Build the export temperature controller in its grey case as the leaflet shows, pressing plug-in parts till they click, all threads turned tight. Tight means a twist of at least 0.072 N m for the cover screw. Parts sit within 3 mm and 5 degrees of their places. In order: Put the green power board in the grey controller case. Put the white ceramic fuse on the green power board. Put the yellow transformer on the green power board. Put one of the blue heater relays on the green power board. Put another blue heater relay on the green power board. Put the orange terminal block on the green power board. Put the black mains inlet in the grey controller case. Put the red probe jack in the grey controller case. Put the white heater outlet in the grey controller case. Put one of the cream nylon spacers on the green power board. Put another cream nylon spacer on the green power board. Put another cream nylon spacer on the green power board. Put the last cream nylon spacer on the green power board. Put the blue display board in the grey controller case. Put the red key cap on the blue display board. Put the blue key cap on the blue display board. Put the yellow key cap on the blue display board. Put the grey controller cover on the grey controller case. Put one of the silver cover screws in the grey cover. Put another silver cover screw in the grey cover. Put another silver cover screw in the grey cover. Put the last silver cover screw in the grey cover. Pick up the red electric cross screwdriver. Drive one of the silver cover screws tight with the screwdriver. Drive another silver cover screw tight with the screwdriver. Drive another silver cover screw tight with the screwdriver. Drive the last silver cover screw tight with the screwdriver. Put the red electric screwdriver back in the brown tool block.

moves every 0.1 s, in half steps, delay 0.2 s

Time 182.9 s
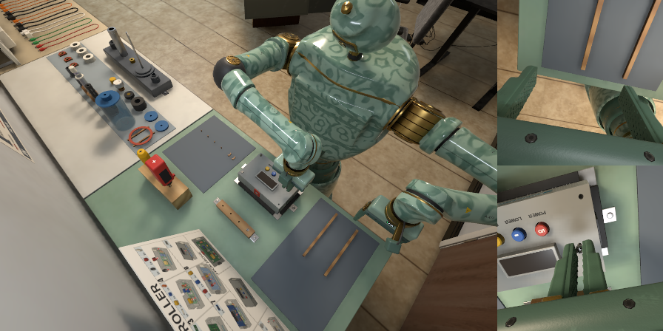C560 R537664327500600499571500429008e491602381 L591661289500600499429501570090e663612288

R509510504
hold
R501500503
hold
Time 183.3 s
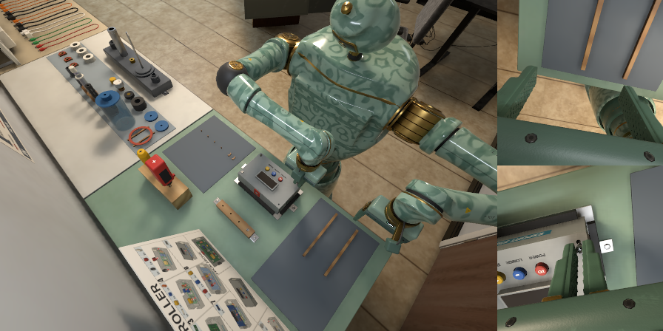C560 R544668331500600500571500430008e492604379 L591661289500600499429501570090e663612288

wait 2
R499500502499500502500
R499502502
R499506502
R502508501
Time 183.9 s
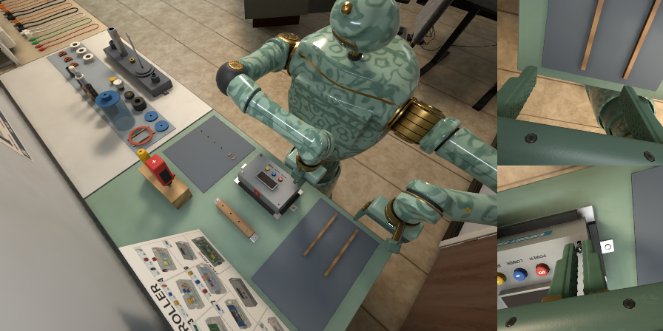C560 R544669331499600499571500429008e492604380 L591661289500600499429501570090e663612288

R502510501
R500510500
R500510500
R500500500
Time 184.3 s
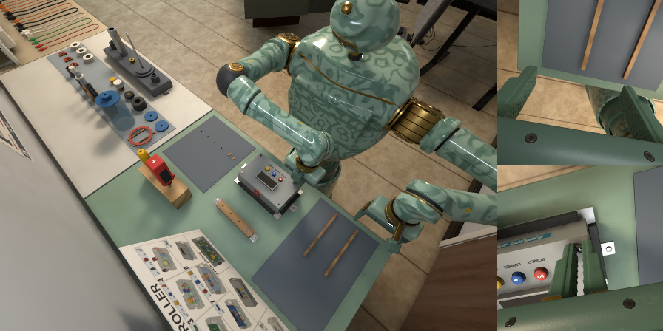C560 R544671331499600499571500429008e492605379 L591661289500600499429501570090e663612288

hold
hold
hold
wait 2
R500500500500500500511
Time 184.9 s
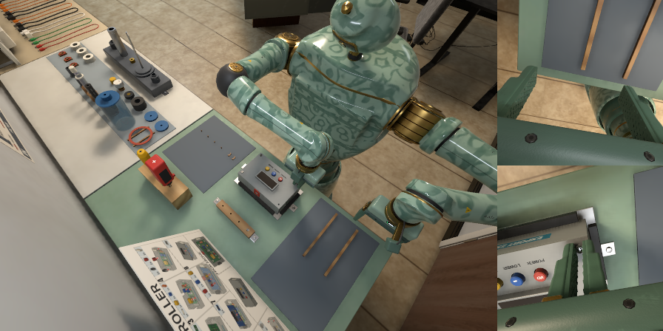C560 R544671331500600499571500429008e492606379 L591661289500600499429501570090e663612288

hold
R499498502
R501478503
R498454499
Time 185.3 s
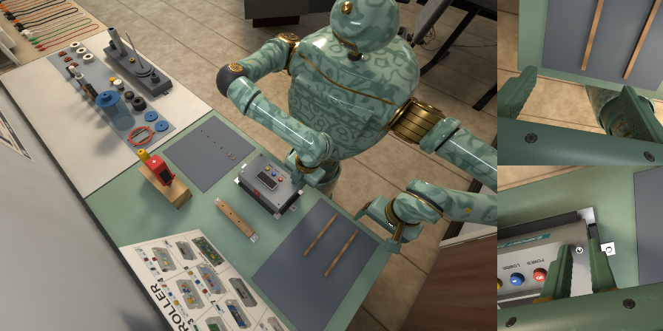C560 R544671331500600499571500429019e492606379 L591661289500600499429501570090e663612288

R477444480500504500500
R449450458500510500500
R425474440500514500500
R410502425500516500506
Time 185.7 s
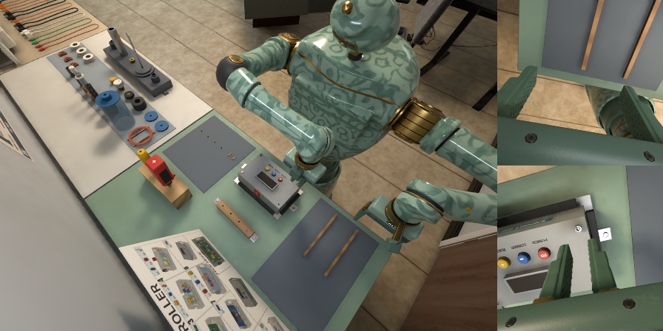C560 R541661328500600499569500428019e492601381 L591661289500600499429501570090e663612288

R404516421500516500500
R404520421500516500500
R409522427499516502500
R418524433499514502500
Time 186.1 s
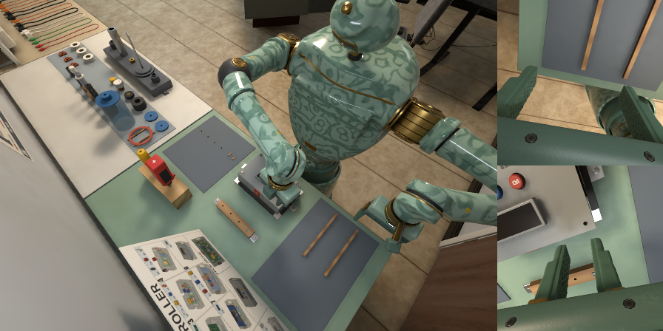C560 R524661314501600500561500421025e494602379 L591661289500600499429501570090e663612288

R433536443499512502500
R455560460498508503500
R476572479498504503500
R488566492
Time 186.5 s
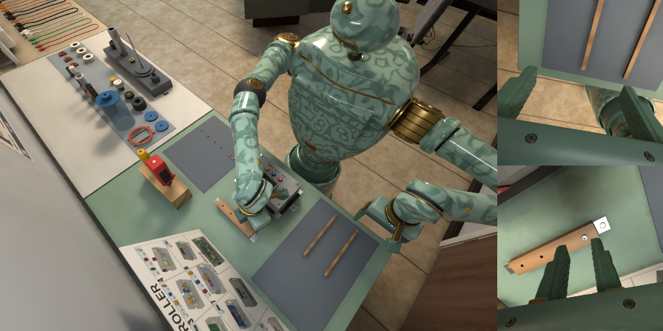C560 R504669298502600501552500414025e504611371 L591661289500600499429501570090e663612288

R497548498
R503522499
R503504499
hold
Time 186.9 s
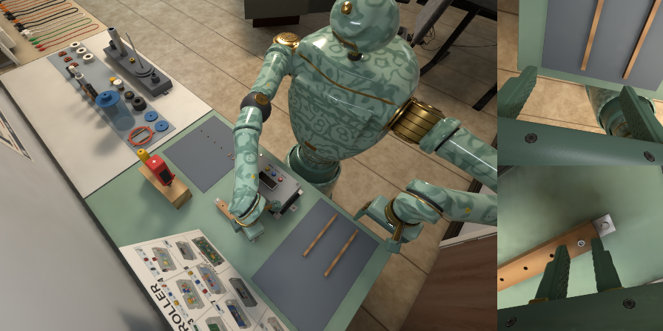C560 R502682296501600500551500414025e509621368 L591661289500600499429501570090e663612288

hold
R502512501
R502522501498502499500
R500516500
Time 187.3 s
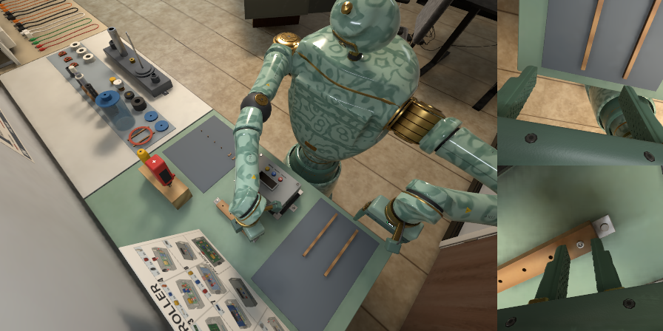C560 R502682296500600500551500414025e509621368 L591661289500600499429501570090e663612288

R500504500500500500500
hold
hold
hold
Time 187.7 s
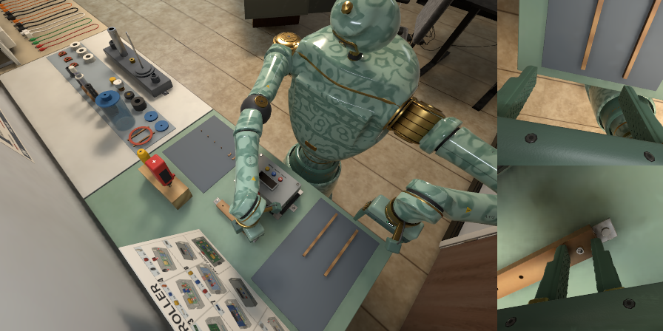C560 R502685296501600500550499414025e509623368 L591661289500600499429501570090e663612288

R500502500500500500475
hold
hold
R500502500
hold
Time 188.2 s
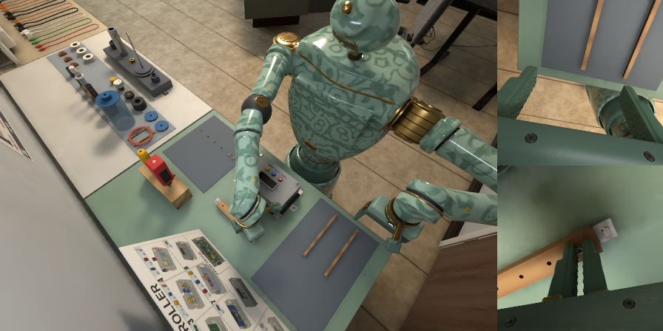C560 R502685296501600500550499414008e509623368 L591661289500600499429501570090e663612288

hold
R500462500
R505422503
R525408520
R552418537
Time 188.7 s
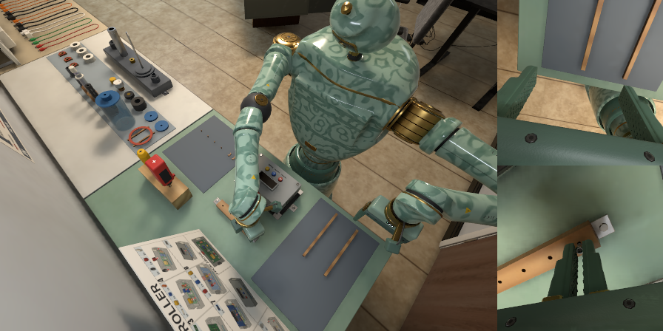C560 R502679296501600500550499414008e509621368 L591661289500600499429501570090e663612288

R577446557
R597480570e452468535
R587508564
R564524545
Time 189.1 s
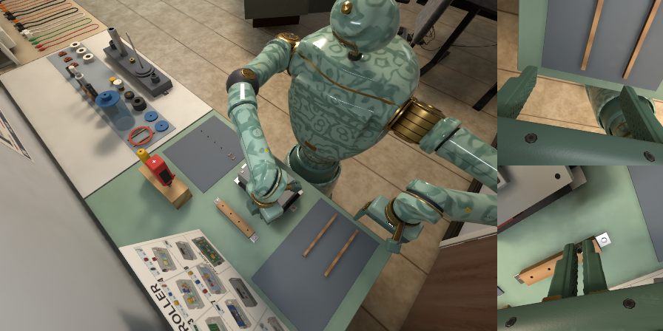C560 R516664305500600499550499414008e499606374 L591661289500600499429501570090e663612288

R535522523
R513512509
hold
hold
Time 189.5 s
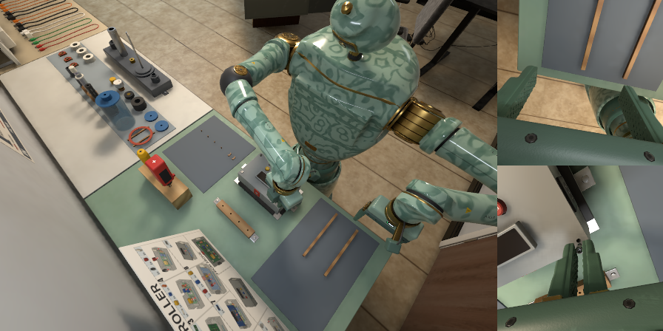C560 R527668313500600500550500414008e495606377 L591661289500600499429501570090e663612288

hold
R499500502
hold
R501502503
R502506501
R500510500
R500510500
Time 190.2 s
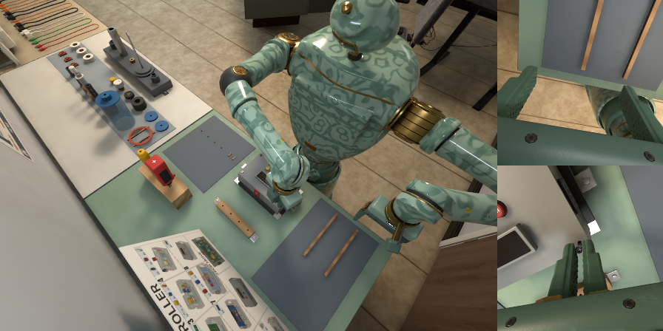C560 R527669314500600500550500414008e495606377 L591661289500600499429501570090e663612288

R501510503
R501510503
R499510502
R500500500
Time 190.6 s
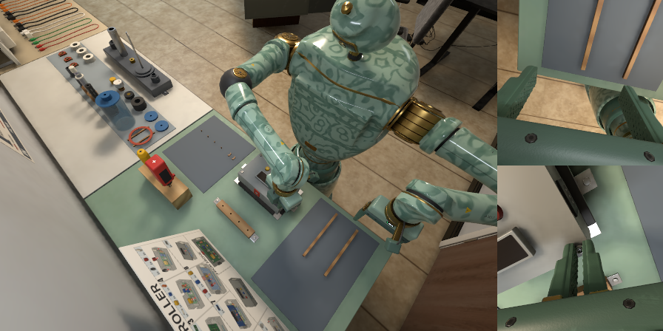C560 R527671314500600500550500414008e494608377 L591661289500600499429501570090e663612288

hold
hold
hold
hold
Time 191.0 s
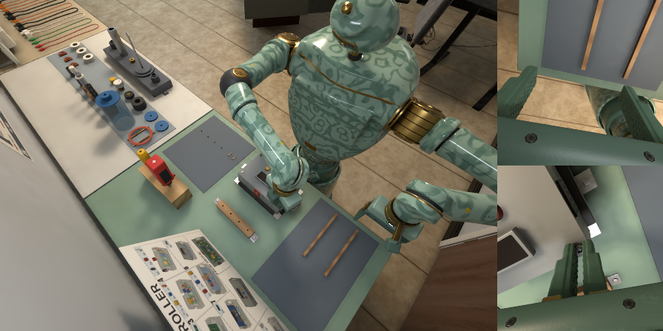C560 R527671314500600500550500414008e495608377 L591661289500600499429501570090e663612288

hold
R499500502498500499511
hold
R500498500500500500500
R502498501
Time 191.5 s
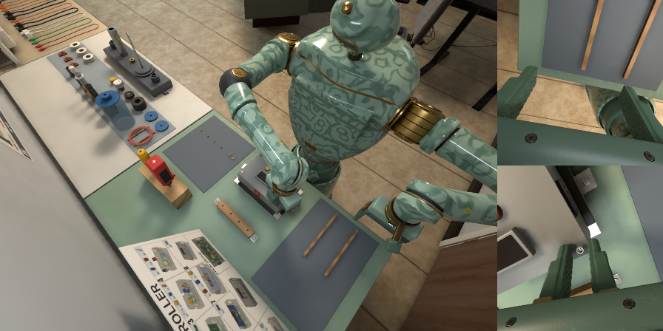C560 R527671314501600499550499414019e494608377 L591661289500600499429501570090e663612288

R502488501
R499464502
R492440509500512500500
R475424522500536500500
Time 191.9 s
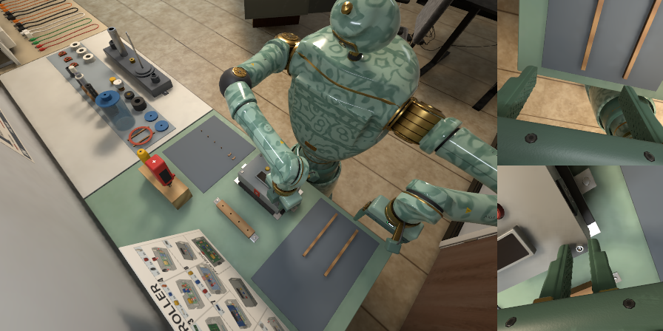C560 R527669314501600500550499414019e494607377 L591661289500600499429501570090e663612288

R459428535500558500500
R445448545500574500500
R441464552501582498539
R438468552503586499500
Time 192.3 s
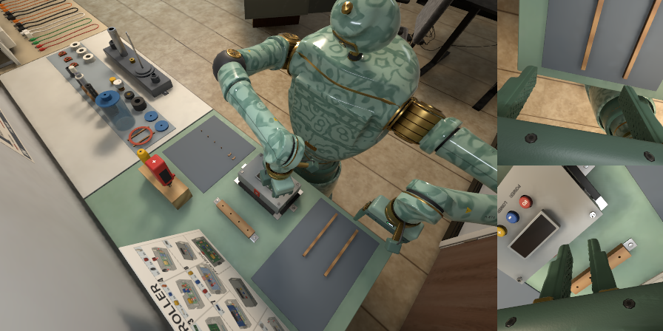C560 R521654319500600499520499402019e490598383 L591661289500600499429501570090e663612288

R438468552502586501500
R438470552502586501500
R438470552501586498500
R438468552501586498500
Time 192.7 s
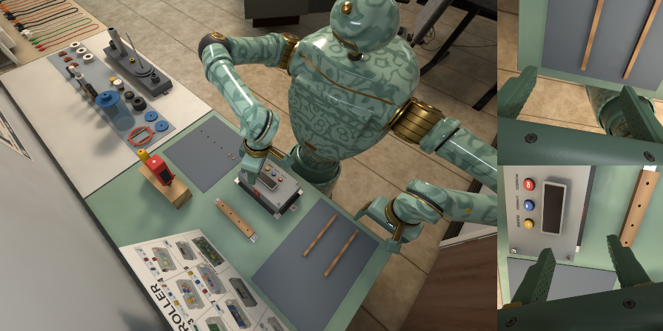C560 R507647331500600499456499410058e480594396 L591661289500600499429501570090e663612288

R437468554502586501500e471494558
R440468554502586501500e475496555
R440468554502586501500e477496559
R438468552502586501500
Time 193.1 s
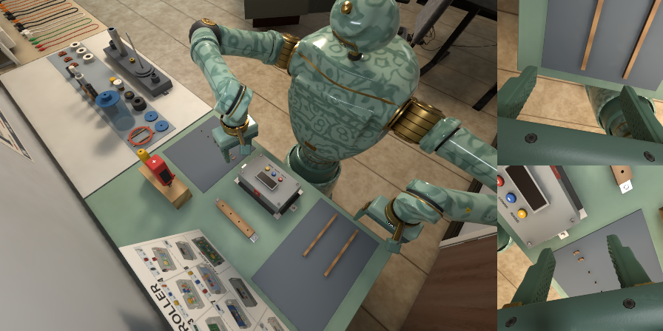C560 R493640343500600499410500457058e473593410 L591661289500600499429501570090e663612288

R438468552502586501500
R438470552502584501500
R439470551500584500500
R440470549500582500500
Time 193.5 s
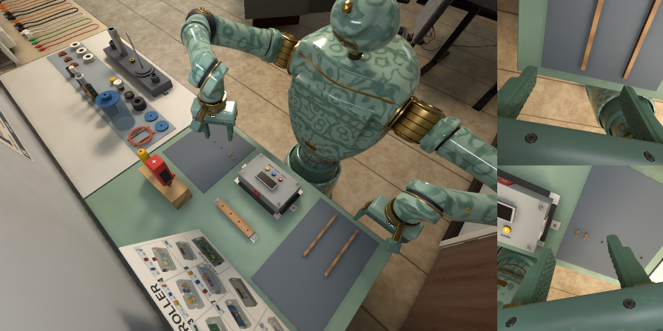C560 R480633354500600500403500522058e468591423 L591661289500600499429501570090e663612288

R448472545502570501500
R462480532502552501500
R478488519502532501500
R492494509502514501500
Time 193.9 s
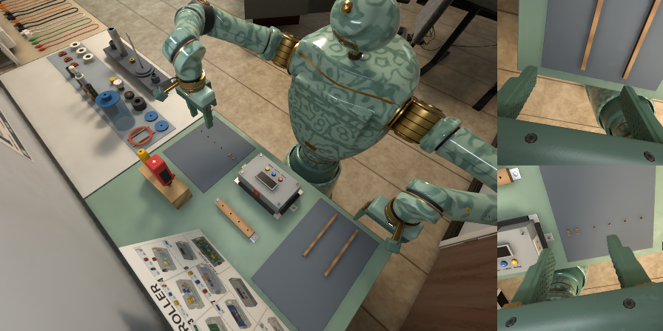C560 R468627365500600499430501572058e467591434 L591661289500600499429501570090e663612288

hold
R500500500500500500500
hold
B501500504
B505499518
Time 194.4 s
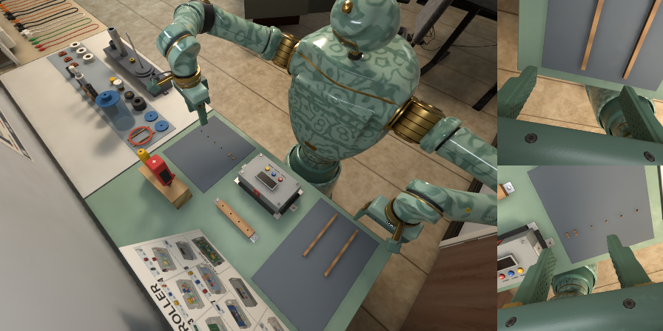C560 R466626366500600500438500579058e467590436 L591661289500600499429501570090e663612288

B510498535
B513498547
B514498549
B512498542
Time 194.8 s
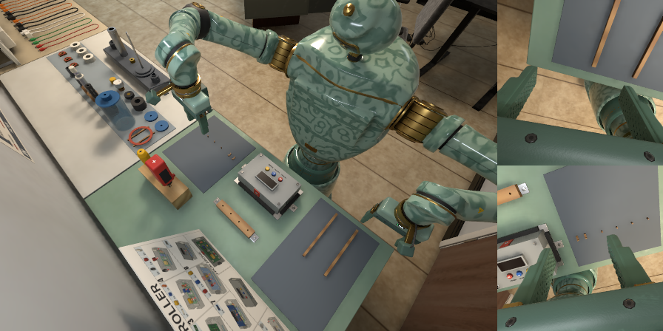C560 R467626355500600500432500574058e464590427 L598661287500600499424501564090e668612291

B507499526
hold
hold
R500498503
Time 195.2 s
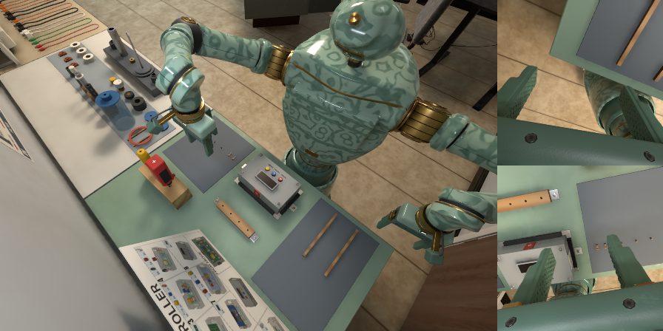C560 R471626339500600500425500566058e459590407 L608661285500600499417501556090e678612297

hold
hold
hold
R480502497500502500500
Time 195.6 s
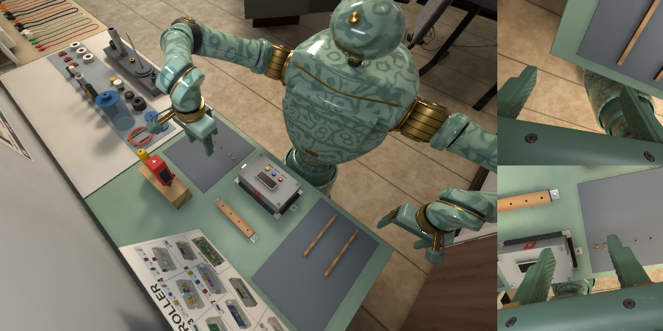C560 R471626339500600500425500566058e459590407 L608661285500600499417501556090e679612298

R456504491500506500500
R440506487500508500500
R435508484500508500500
R430508483499508501500
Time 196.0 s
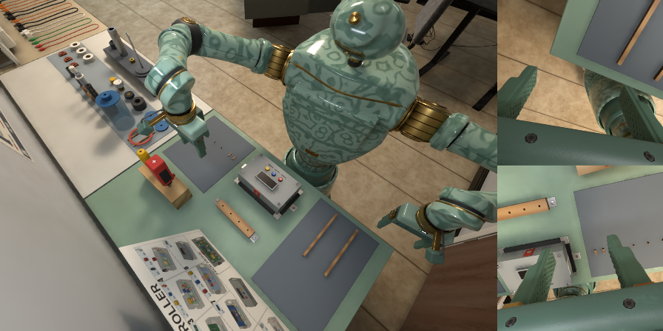C560 R466627338501600500427500568058e459590407 L608661285500600499417501556090e679612298

R428506483499508501500
R429506484499510501500
R432508484499510501500
R445506488499508501500
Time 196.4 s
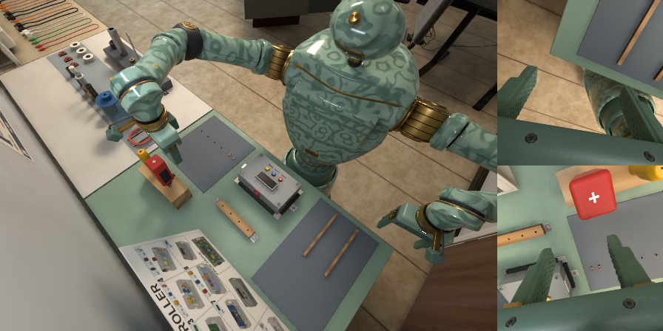C560 R449629334501600500432501573058e460591403 L608661285500600499417501556090e679612298

R460504489
R480500495
hold
R499498501500502500500
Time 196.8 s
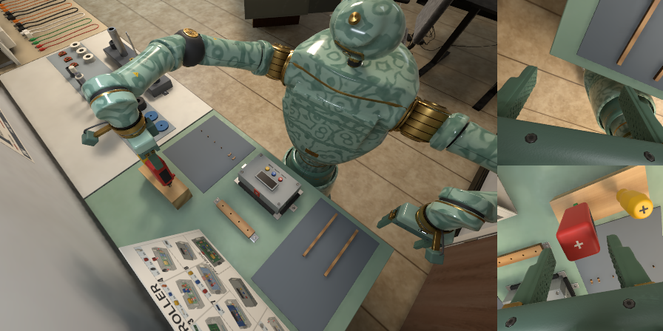C560 R438630331501600499435501576058e462592397 L608661285500600499417501556090e679612298

hold
hold
hold
hold
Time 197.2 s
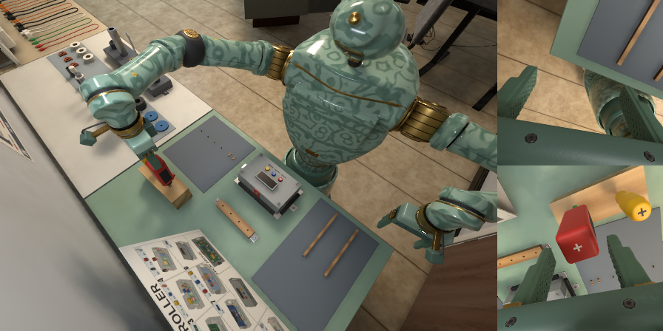C560 R438630331501600499436501577058e462592396 L608661285500600499417501556090e679612298

R504518501499484501500
R507542498499472501500
R504558499500480500500
R501566501
R500560503
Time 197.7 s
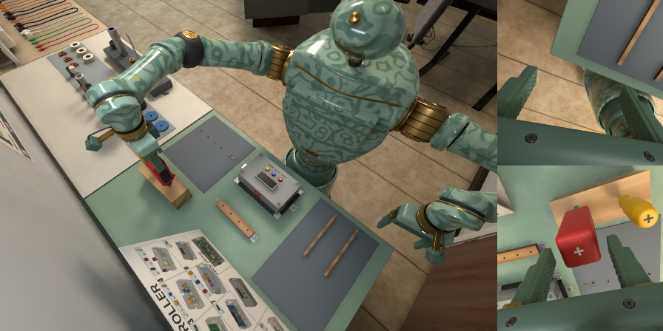C560 R438635331501600499428501569058e461595398 L608661285500600499417501556090e679612298

R501546501
R501524501
R501510501
hold
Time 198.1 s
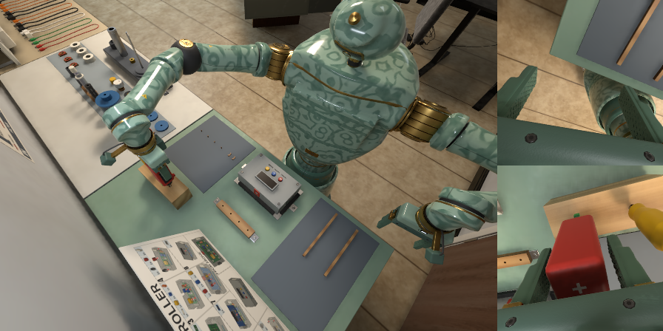C560 R438647331501600499426501567058e457602400 L608661285500600499417501556090e679612298

hold
R500498500500500500460
R500498500500500500460
R501498501500500500460
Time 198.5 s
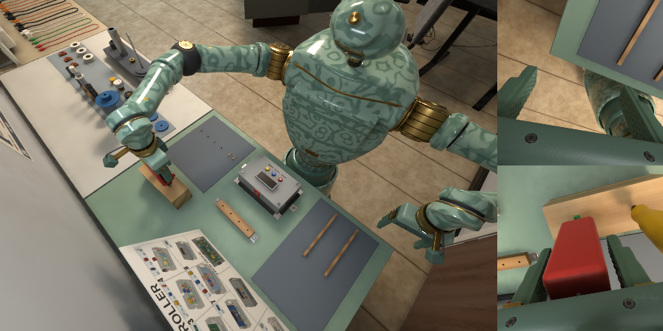C560 R438649331501600499426501567058e457602400 L608661285500600499417501556090e679612298

R501500501500500500490
R501500501500500500490
R501500501500500500490
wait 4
R500478500
R500456500
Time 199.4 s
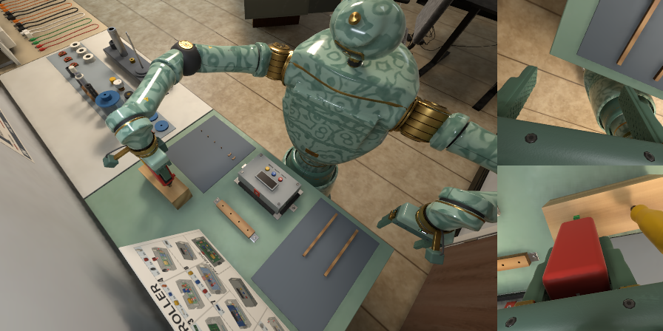C560 R438649331500600499426501567042e457602400 L608661285500600499417501556090e679612298

R501440501
R501432501
R501430501
R509434503
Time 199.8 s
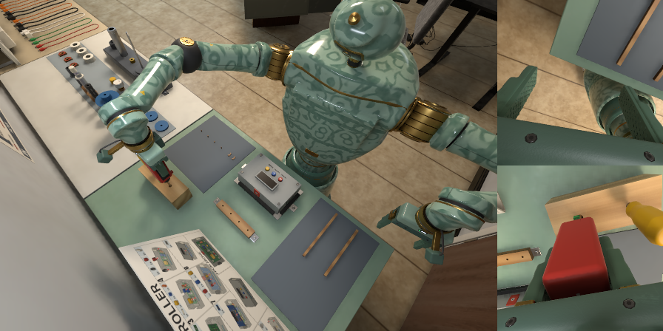C560 R438643330501600500426501567042e459598399 L608661285500600499417501556090e679612298

R540448516
R575466531
R600482541
R612494545
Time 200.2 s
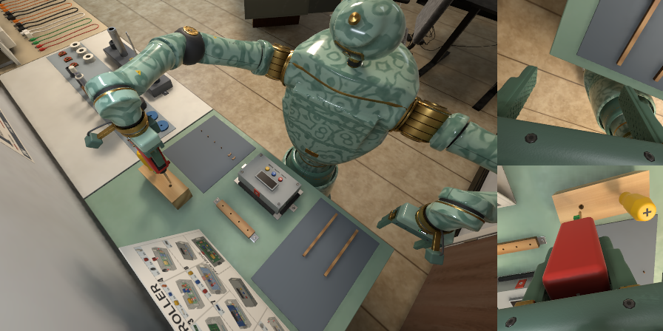C560 R442628332501600499426501567042e462591399 L608661285500600499417501556090e678612298

R614500547
R615500548
R617500547
R617500547500500497500
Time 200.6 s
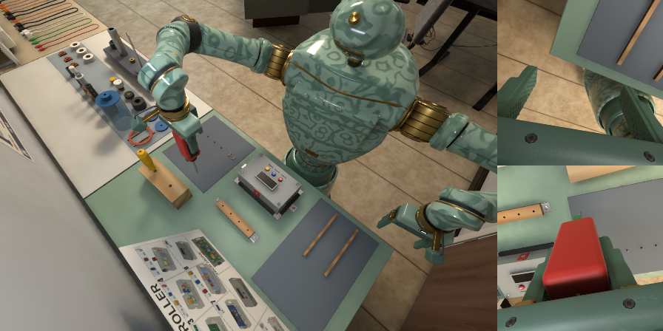C560 R462627340499600499426500567042e458591411 L608661285500600499417501556090e679612298

R614500547
R614500547
R614500547
R607502545
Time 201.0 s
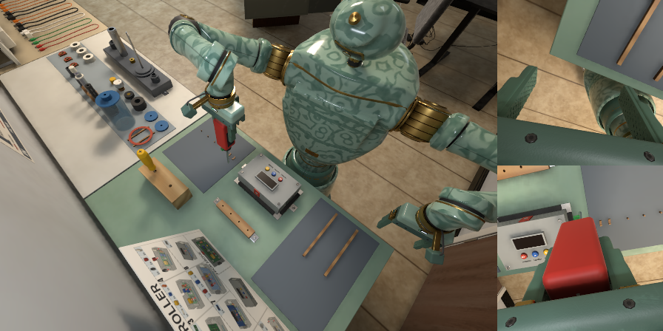C560 R490627351499600499426500567042e458591413 L608661285500600499417501556090e679612298

R584508534
R555512523
R528510514
R510504504
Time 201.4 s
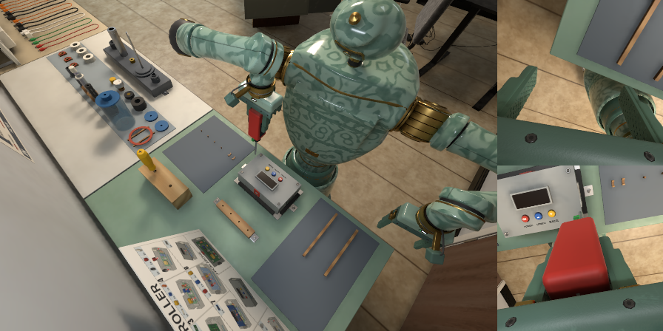C560 R512629360499600499426500567042e459591406 L608661285500600499417501556090e678612298

hold
R501498501501502499500
hold
R500498500500500500500
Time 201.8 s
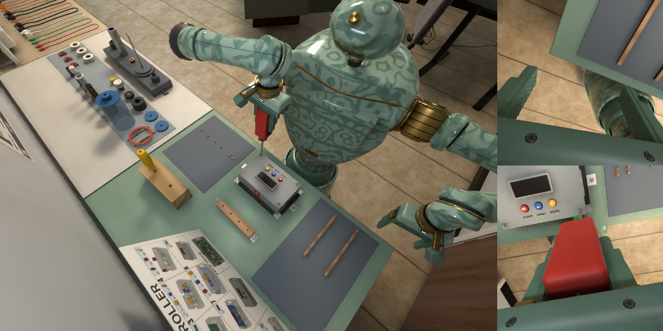C560 R515630361500600499426500567042e460592404 L608661285500600499417501556090e678612298

hold
R499504501
R497510503
R497512503
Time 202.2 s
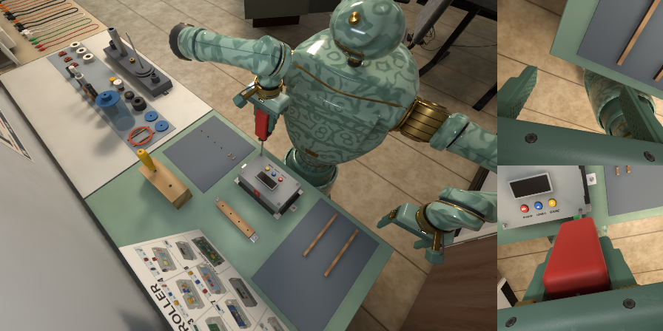C560 R515630361500600500426500568042e460592404 L608661285500600499417501556090e679612298

R500510503
R501510501
R500510500
R500512500
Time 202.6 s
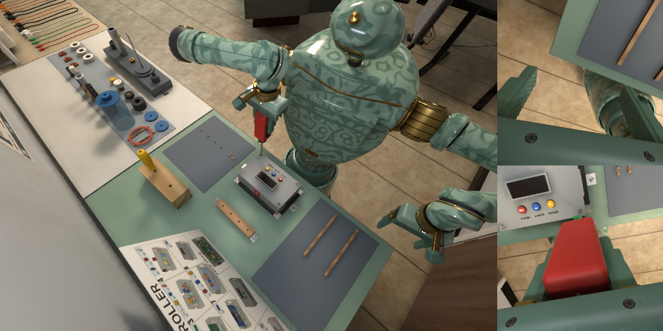C560 R515633361501600500426501568042e459594404 L608661285500600499417501556090e679612298

hold
hold
hold
hold
